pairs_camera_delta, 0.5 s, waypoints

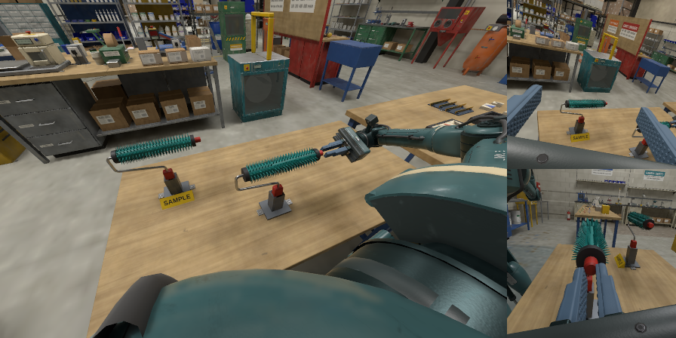R 233 -56 538, -93 27 -24, -36 -83 43, 12. L -383 59 -73, 3 -64 77, 100 -1 -5, 110. Base. Head -29 44. Camera 555, 0 -72 -69

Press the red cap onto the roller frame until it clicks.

R: position x=+0 y=+0 z=+0 grip=-11 | base forward=+0 left=+0 turn_left=+0.0 | head pan=+0.1 tilt=-0.1
